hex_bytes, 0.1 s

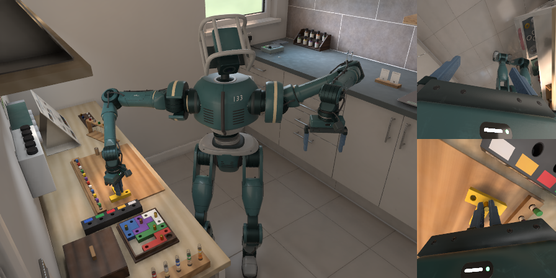R -452 969 1197, 0 100 0, -31 0 -95, 11. L 383 658 1020, 0 100 0, -99 0 14, 110. Base. Camera 1013, -2 51 86, 100 4 0

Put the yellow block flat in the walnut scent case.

8008007CE800800800FFF800800800800800800000800800800
